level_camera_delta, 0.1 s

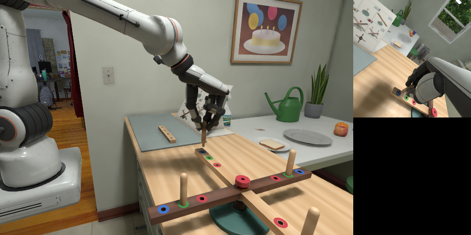R 90 185 562, 4 100 2, 94 -4 34, 3, tips 21 52 176, 34 75 178, 9 77 178, -15 61 80, -31 59 72. Base. Camera 367, 0 28 96, 100 -1 0

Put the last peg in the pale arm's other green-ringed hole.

R514501468500499499497t501515495i498494498m499492496r500500500l501499501
